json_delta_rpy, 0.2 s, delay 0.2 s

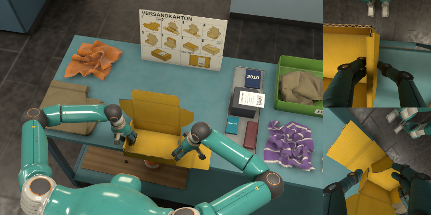R 415 -161 898, 8 27 -96, -77 62 11, 65, tips 0 -42 145, 12 41 147, -12 41 146. L 445 108 831, 0 -12 -99, -1 99 -12, 3, tips 0 6 143, 12 -14 145, -12 -14 145. Base. Camera -241 -281 2287, 52 16 -84, 22 -97 -5

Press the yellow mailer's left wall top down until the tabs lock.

{"right": {"position": {"x": 12.0, "y": 37.4, "z": 0.0}, "rotation": {"roll": -5.3, "pitch": 2.2, "yaw": -5.6}}, "left": {"grip": 0.00}}
